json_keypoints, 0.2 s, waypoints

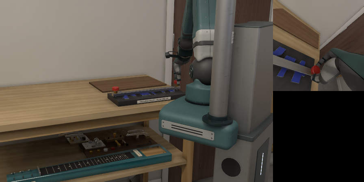R 359 -343 70, 1 0 -100, 63 -78 1, 16, tips 13 23 125, 16 65 125, 6 44 70. Base. Camera -416 1090 454, 56 -79 -26, -81 -58 1
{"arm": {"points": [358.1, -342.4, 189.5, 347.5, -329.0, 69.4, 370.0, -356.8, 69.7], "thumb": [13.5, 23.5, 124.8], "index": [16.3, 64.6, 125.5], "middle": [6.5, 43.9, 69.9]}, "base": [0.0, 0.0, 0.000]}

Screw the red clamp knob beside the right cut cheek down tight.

{"arm": {"points": [357.9, -342.6, 189.7, 347.6, -329.3, 69.6, 369.7, -356.6, 69.9], "thumb": [18.3, 22.0, 124.8], "index": [14.5, 67.1, 125.5], "middle": [6.5, 43.8, 69.2]}}
